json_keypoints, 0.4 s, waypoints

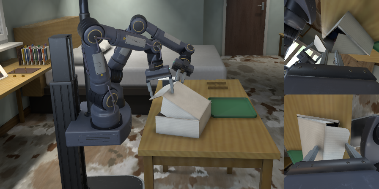R 337 -174 177, 18 -2 -98, -97 14 -18, 91. L 441 9 183, -26 -79 -55, 89 2 -46, 20. Base. Camera 256 -1703 643, -1 96 -30, 100 0 -4
{"right": {"points": [315.5, -171.6, 295.4, 391.0, -181.8, 187.5, 283.4, -166.5, 167.4]}, "left": {"points": [473.3, 104.1, 249.0, 459.4, 9.4, 173.8, 423.5, 8.6, 192.2]}, "base": [0.0, 0.0, 0.000]}

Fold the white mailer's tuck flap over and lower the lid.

{"right": {"points": [316.1, -171.8, 295.0, 391.4, -181.9, 186.9, 283.8, -166.8, 167.0]}, "left": {"points": [511.5, 28.4, 251.9, 496.5, -48.4, 160.3, 477.1, -48.0, 165.4]}, "base": [0.0, 0.1, 0.000]}
